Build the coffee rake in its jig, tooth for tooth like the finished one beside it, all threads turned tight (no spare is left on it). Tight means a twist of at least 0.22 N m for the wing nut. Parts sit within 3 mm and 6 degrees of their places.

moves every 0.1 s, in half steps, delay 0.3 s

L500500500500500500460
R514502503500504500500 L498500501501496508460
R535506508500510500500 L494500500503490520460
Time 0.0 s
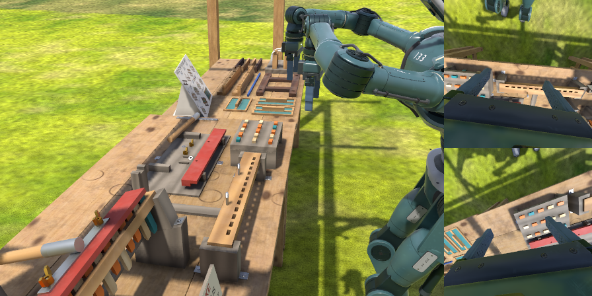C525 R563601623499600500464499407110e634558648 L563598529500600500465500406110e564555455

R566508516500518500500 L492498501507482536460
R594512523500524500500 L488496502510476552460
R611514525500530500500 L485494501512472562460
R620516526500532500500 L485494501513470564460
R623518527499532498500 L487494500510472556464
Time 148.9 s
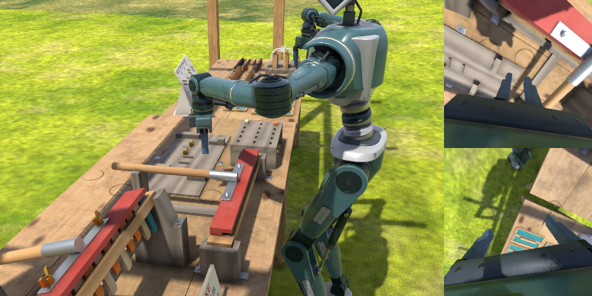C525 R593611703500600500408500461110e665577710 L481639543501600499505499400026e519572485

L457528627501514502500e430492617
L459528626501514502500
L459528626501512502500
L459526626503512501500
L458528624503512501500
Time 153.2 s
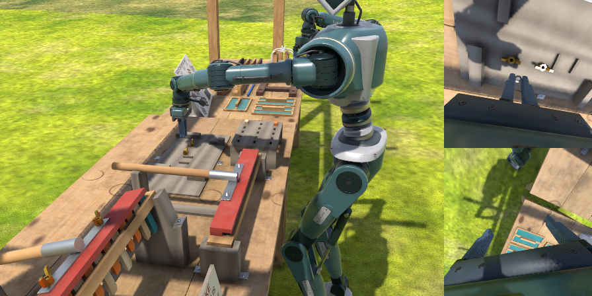C525 R592611703500600500408500461110e665577710 L457658618499600500478500403014e495580557

L563474377
L563474377
L563474375
L561474377
L563474377
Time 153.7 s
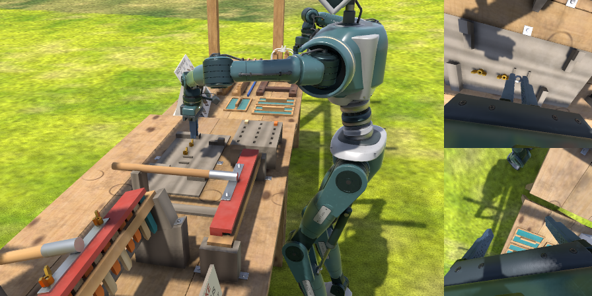C525 R593611703500600500408500461110e665577710 L473649588499600501478501403014e497570520

L563474377497502499500
L563474375
L564474374
L563474377
L563476377e643554420
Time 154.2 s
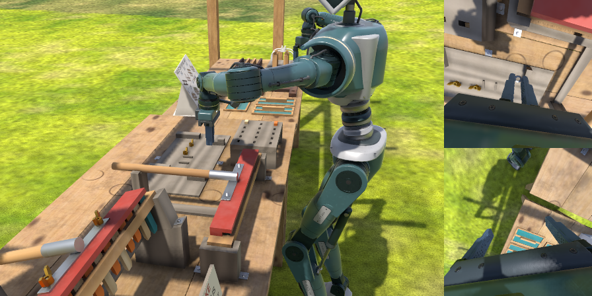C525 R593611703500600500408500461110e665577710 L489641556500600501477501403014e517571487

L562480379e649562437
L547504408e617550464
L528528443
L512530474
L505516490
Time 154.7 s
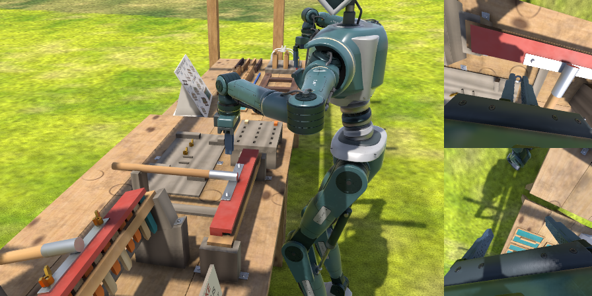C525 R593611703500600500408500461110e665577710 L505637526500600501477501403014e552584468

hold
hold
L508500497500500500490
L518502496
L519502495
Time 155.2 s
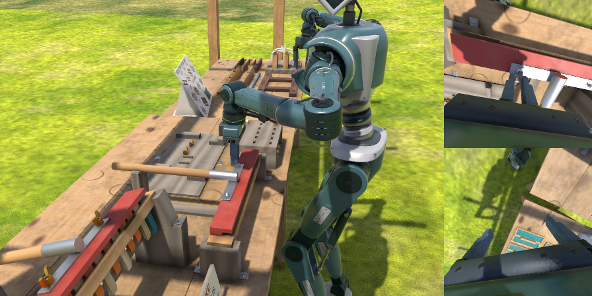C525 R593611703500600500408500461110e665577710 L506640523500600501477501403014e556585467

L514502497
L506504498
hold
L498504501
L498504501
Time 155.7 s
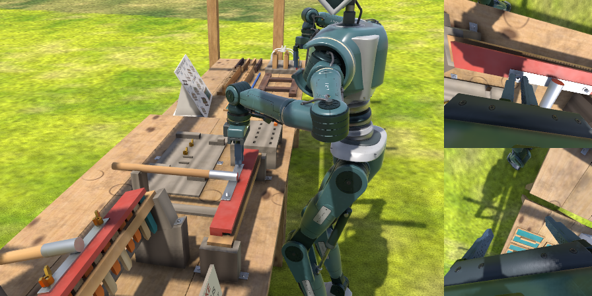C525 R593611703500600500408500461110e665577710 L510641523500600501477501403014e559585466

L498506501
L497506499
L500506500
L500506500
hold
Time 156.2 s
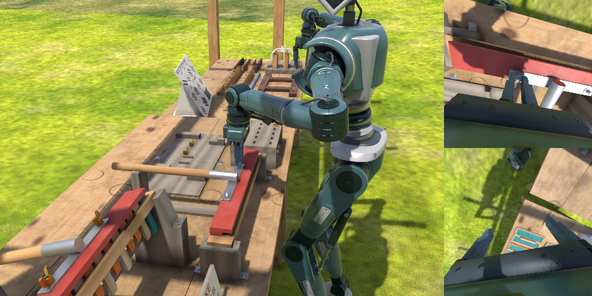C525 R593611703500600500408500461110e665577710 L509642523500600501477501403014e559585467

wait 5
L501500502
hold
hold
hold
L500504500
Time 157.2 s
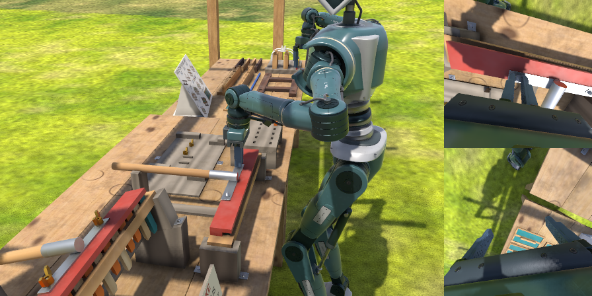C525 R593611703500600500408500461110e665577710 L509643523500600501477501403014e559585467

L500508500500500500512
L500508500
hold
hold
L500496500
L500484500
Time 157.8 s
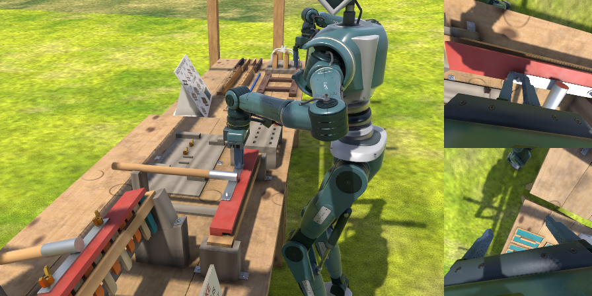C525 R593611703500600500408500461110e665577710 L509644523500600501477501403026e559585467

L499472503500496500532
L485462523500474500500e466500506
L469462550500448500500e426488514
L454484572500422500500e394468526
L447510588500406500500
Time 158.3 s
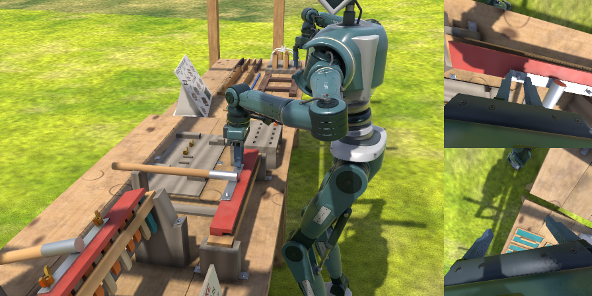C525 R593611703500600500408500461110e665577710 L509640523500600501480501402034e556585467

L440524597502396499500
L437526602503390501500
L438526604503386501500e387454586
L436526604503386501500e395466598
L435526603503388501500e409474606
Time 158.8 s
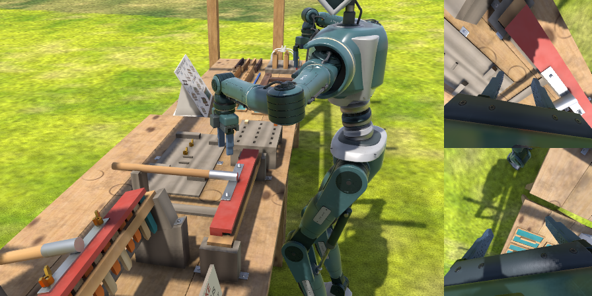C525 R593611703500600500408500461110e665577710 L494640547500600500563500422058e525574480

L438528604502388499500
L436526604502386499500
L437526606503386501500
L436526604503386501500
L435526603503388501500
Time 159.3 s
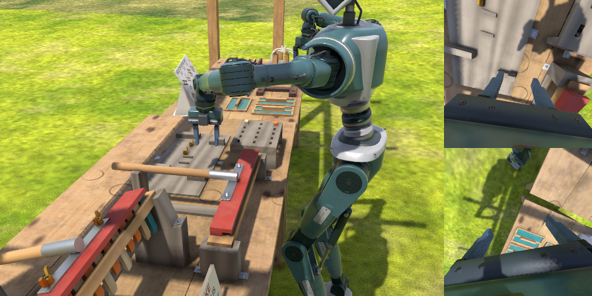C525 R593611703500600500408500461110e665578710 L479647571501600499600499504058e502568508

L439530599502388499500e474522616
L441532594502390499500e483526617
L456542572501418502500
L475550541501458502500
L488538513501484502500
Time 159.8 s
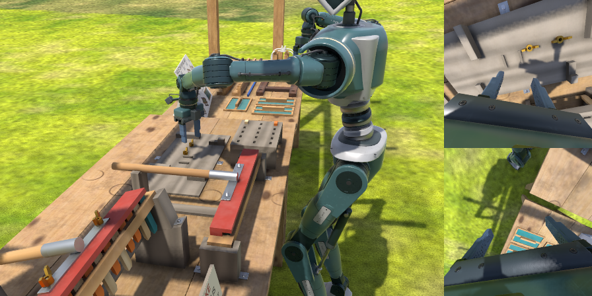C525 R592611703500600500408500461110e665577710 L463654598501600500549500587058e494573539

L494516502
hold
hold
L499522498500504500500
L499542498
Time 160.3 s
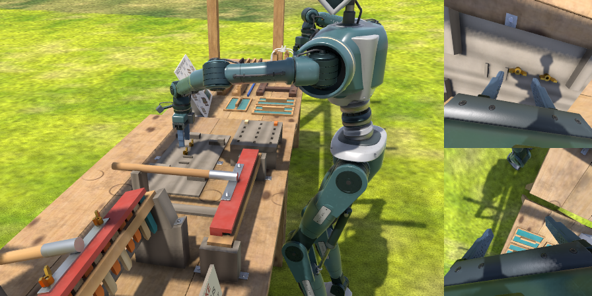C525 R593611703500600500408500461110e665577710 L458662606500600500521500598058e494578547

L501550497500502500500
L500542500501502502460
L500526500501502502460
L500510500500500500460
L501502502502500499460
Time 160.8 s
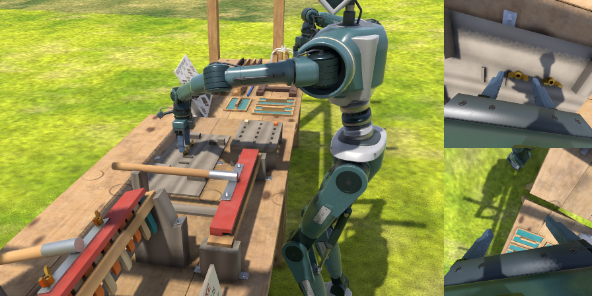C525 R593611703500600500408500461110e665577710 L458670606500600500524500597058e494583549

L501502502502500499490
L500502500500500500490
L500498500500500500490
L500484500
L500464500
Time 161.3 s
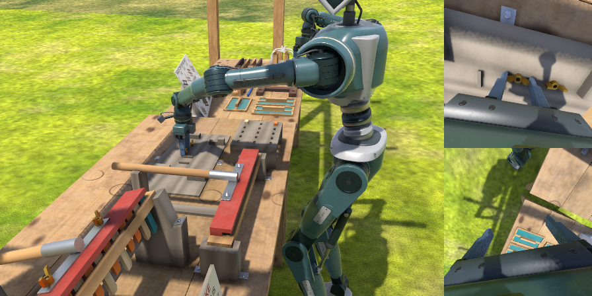C525 R593611703500600500408500461110e665577710 L458672606500600500524500597043e494584549

L500442500
L500428500
L500422500
L502422493500496500500
L512426464500476500500
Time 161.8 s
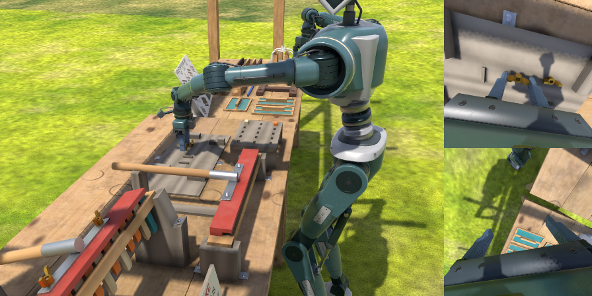C525 R593611703500600500408500461110e665577710 L458663606500600500524500597043e494578546

L522432428499454498500e509448416
L532454395499432498500e518458391
L537474375499418498500e529474376
L539488368499414498500e540488372
L540490366499412498500e552496374
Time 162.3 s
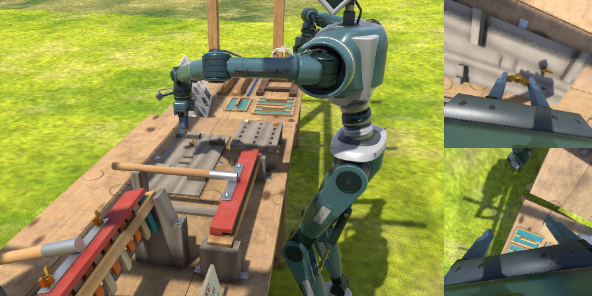C525 R593611703500600500408500461110e665577710 L462643593499600500494499600043e495566529

L542488365499412498500e564502378
L543488367500412500500
L542488365500412500500
L540490366499412498500
L540488366499412498500
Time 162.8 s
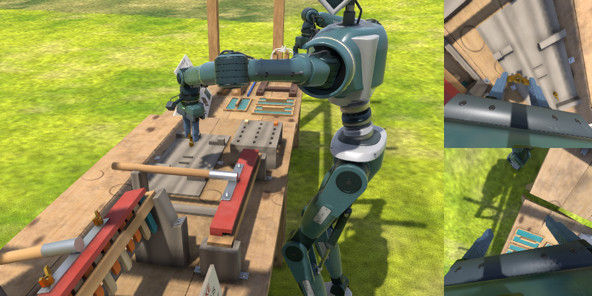C525 R593611703500600500408500461110e665577710 L472640562499600501430499572043e510566495

L542488365499412498500
L543488363499412498500
L542488365499412498500e615564453
L540488366499412498500e610562468
L540488366499412498500e600558482
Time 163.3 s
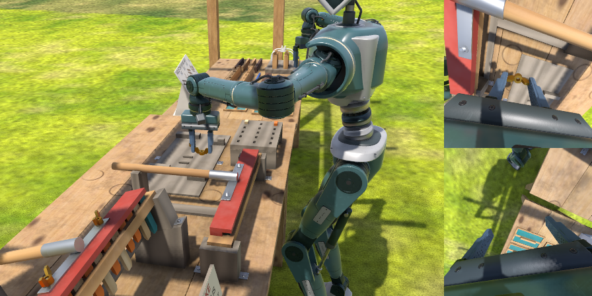C525 R593611703500600500408500461110e665577710 L483636527499600501400499500043e539579472

L542490365499410498500e590542490
L540498377499416498500e578516493
L528518409497440499500e560504495
L514534450497472499500
L505528479497490499500
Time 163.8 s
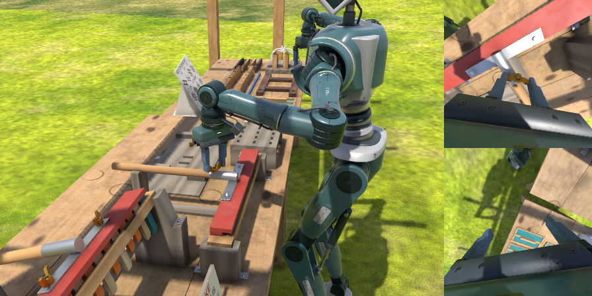C525 R593611703500600500408500461110e665578710 L493633493500600501430500428043e564592467

hold
hold
L500500500
hold
L509502495
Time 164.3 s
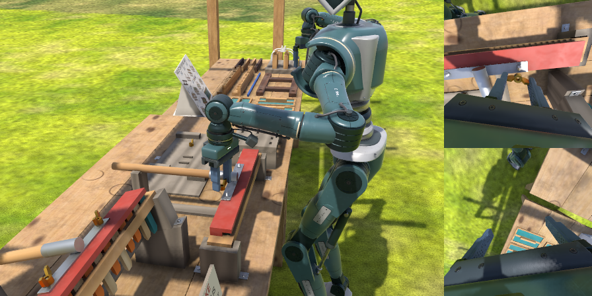C525 R593611703500600500408500461110e665577710 L496638483500600499446500416043e568592467

L517504489
L517504489
L512502493
L506504498
L502504499
L498506501
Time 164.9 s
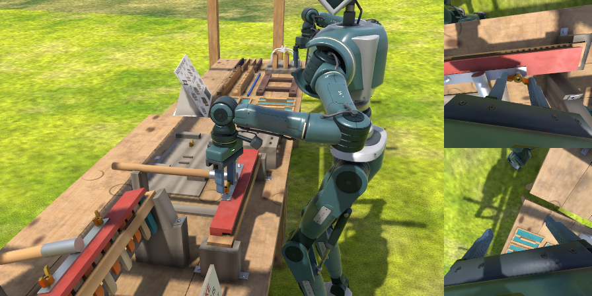C525 R593611703500600500408500461110e665577710 L499639482500600499446500416043e572592467

L498506501
L498506501
L498506501
L498506501
L498506501
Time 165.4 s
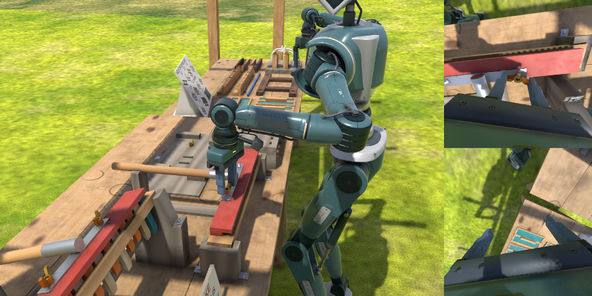C525 R593611703500600500408500461110e665577710 L499640482500600499446500416043e572592467

hold
hold
L498506501501548502500e504502500
L498506501500598500500
L498504501500622500500e501490497
L499504503500622500500
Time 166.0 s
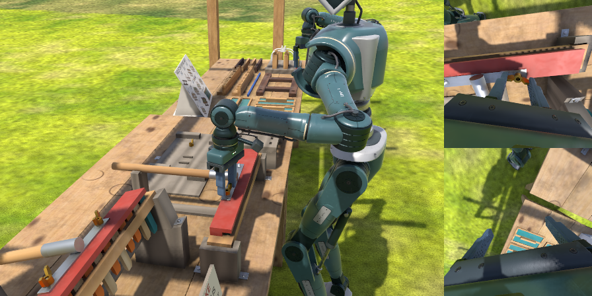C525 R593611703500600500408500461110e665577710 L499641481500600499444500417043e572592467

L499504503500622500500e504494499
L499504503500624500500
L499504503500624500500e504494499
L499504503500624500500
L501504502500626500500e506494498
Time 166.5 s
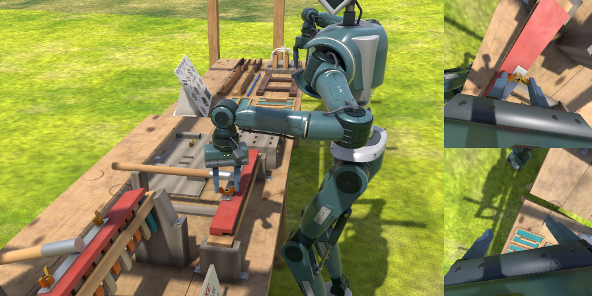C525 R593611703500600500408500461110e665577710 L499641481500600500400500510043e572589466

L501502502500624500500
L501502502500624500500e504494499
L501502502500624500500
L501502502500622500500e504494499
L501502502498622501500
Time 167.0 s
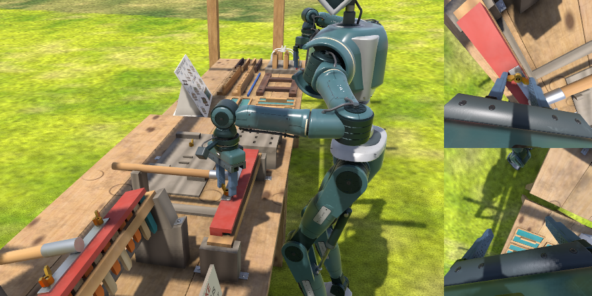C525 R593611703500600500408500461110e665577710 L499641481500600500465500594043e572587466

L501502502498622501500e504494499
L501502502500622500500
L501502502500624500500e502496499
L500502500500624500500
L500502500500624500500e502496499
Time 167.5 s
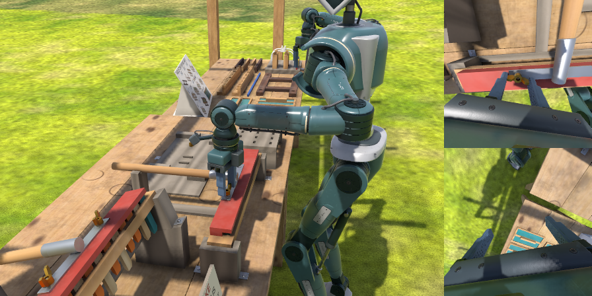C525 R593611703500600500408500461110e665577710 L499641481500600500567500574043e572584465

L500502500498620501500
L500502500498622501500e502496499
L500502500498622501500
L498502501500622500500e502498499
L498502501500622500500
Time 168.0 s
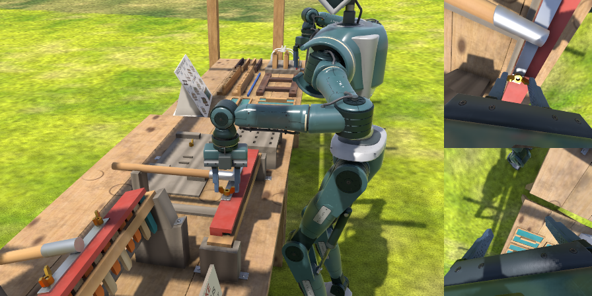C525 R593611703500600500408500461110e665577710 L500641481501600500596499472043e572582465

L498502501500622500500e497494499
L498502501498616501500
L498502501500572500500
L498502501500528500500
hold
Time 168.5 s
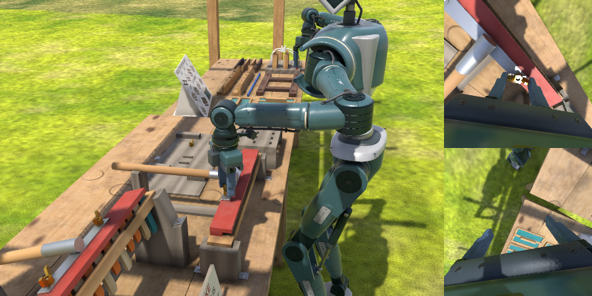C525 R593612703500600500408500461110e665578710 L500641481501600500518500402043e572581465

hold
L498502501500488500510
L498502501500474500509e498508501
L498502501500454500500
L498502501501434502500
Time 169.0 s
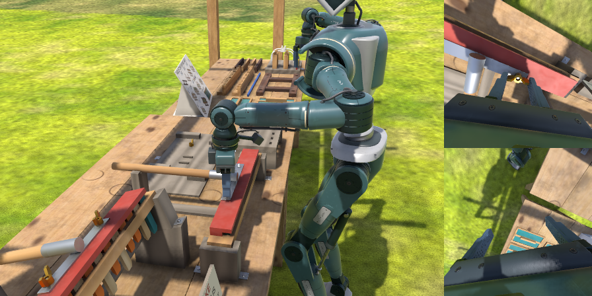C525 R593611703500600500408500461110e665578710 L500641481501600500499500400043e572580465

L498502501500408500500e498506501
L500500500500390500500
L500500500500382500500e503512501
L502502499500382500500
L500502500500380500500e504510500
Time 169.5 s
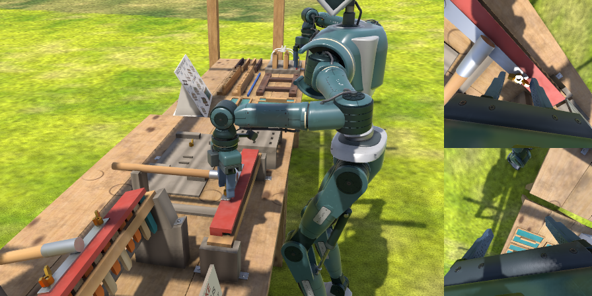C525 R593611703500600500408500461110e665578710 L499641482501600500553500415052e572581465

L500502500502382499500
L500500500503382501500e503508501
L500500500500382500500
L500502500500380500500e503510501
L498500501500382500500
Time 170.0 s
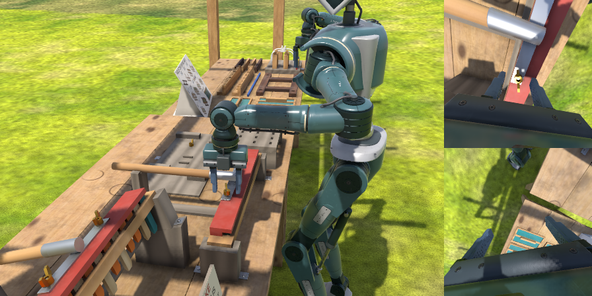C525 R593611703500600500408500461110e665577710 L499641482501600500600499505052e572583465

L500500500500380500500e504510500
L500502500500382500500
L500502500501382502500e501512502
L500500500500382500500
L500502500502382499500e501512502
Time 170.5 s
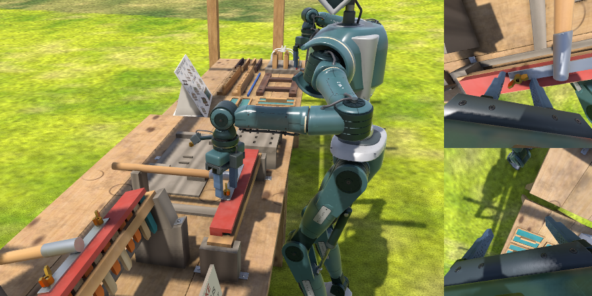C525 R593611703500600500408500461110e665577710 L499642482500600500542500591052e572585466

L500502500502382499500
L500502500500382500500e503512501
L500500500500380500500
L500500500500380500500e501514502
L500502500500382500460
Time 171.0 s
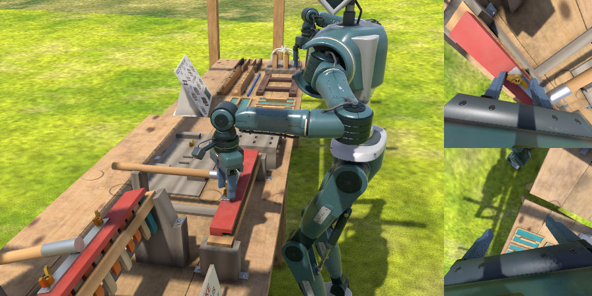C525 R593611703500600500408500461110e665577710 L499642481500600500441500581052e572588466

L500502500500382500460e501512502
L500502500500390500460
L500500500503430501463e501514504
L500500500500480500500
L500500500500542500500
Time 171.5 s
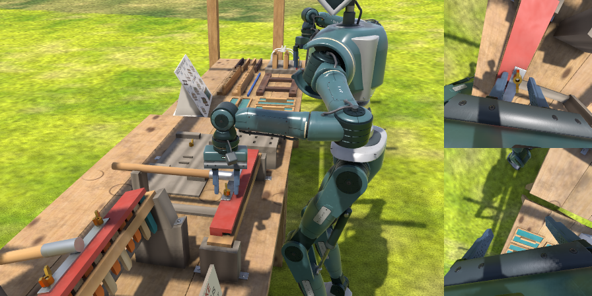C525 R593611703500600500408500461110e665578710 L499642482500600499403500477028e572590466

L499500498498590501500e501488497
L499500498500612500500
L497500499500618500500e499492498
L497500499498618501500
L497500499498618501500e499492498
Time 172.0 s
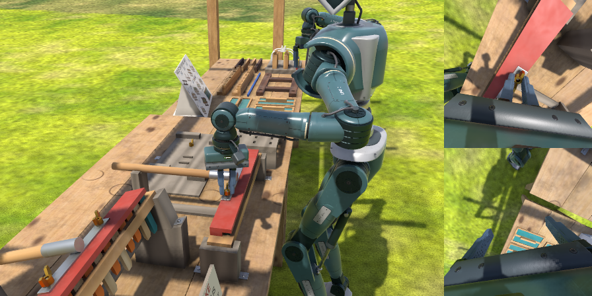C525 R593611703500600500408500461110e665577710 L499642482500600500400500508016e573589466

L497500499498618501500
L497500499501616502500e502496499
L498500501501616502500
L498500501499618503500e500496500
L498500501498618501500
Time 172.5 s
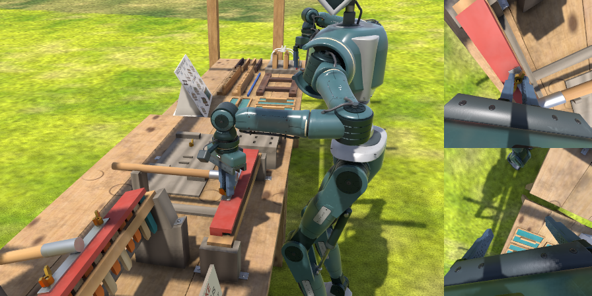C525 R593611703500600500408500461110e665578710 L500642481500600500458500591016e573587466

L498500501500618500500e497492499
L498500501500616500500
L498500501500618500500e496494500
L498500501500618500500
L498500501500616500500e502498499
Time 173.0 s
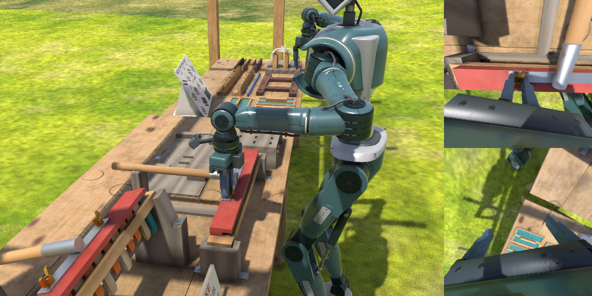C525 R593611703500600500408500461110e665578710 L500642481500600500559499581016e572584465

L498500501500618500500
L498500501500618500500e502498499
L498500501501616502500
L498500501501616502500e502494499
L498500501498616501500
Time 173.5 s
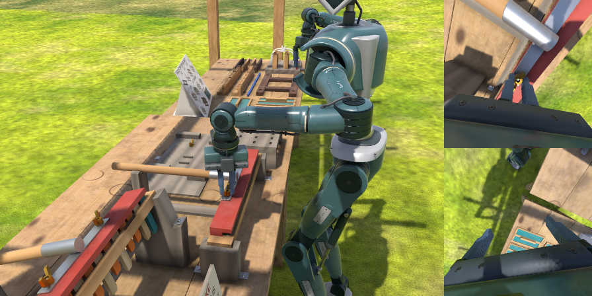C525 R593611703500600500408500461110e665577710 L500643481501600500597499477016e572583465

L498500501498618501500e502498499
L498502501498616501500
L498502501500610500500e502498499
L498500501500570500500
L498500501500526500500
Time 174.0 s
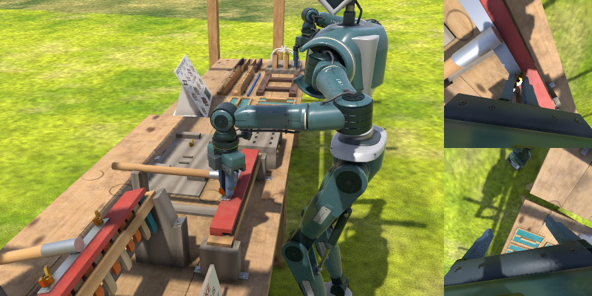C525 R593611703500600500408500461110e665577710 L499643481500600500537500407016e572581465

hold
hold
L498500501500488500536
L498500501500474500500
L500502500500454500500
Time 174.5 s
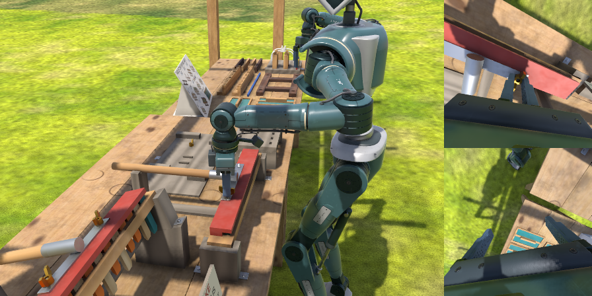C525 R593611703500600500408500461110e665577710 L499643481501600500496500400016e572581465

L502500499501434502500e503508501
L502500499500408500500
L500500500500388500500e498506501
L500500500500378500500
L500500500502378499500e504512500
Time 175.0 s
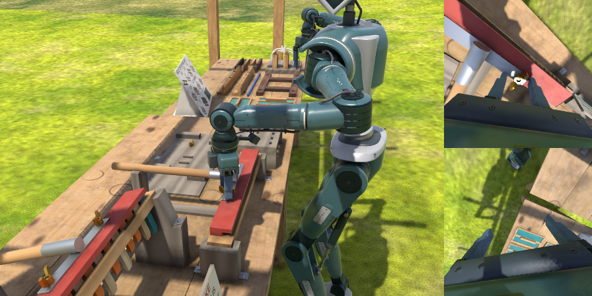C525 R593611703500600500408500461110e665577710 L499643482500600500535500406052e572581465

L502500499502376499500
L500500500500376500500e504510500
L500500500500376500500
L500500500501376502500e503508501
L500500500500376500500e503512501
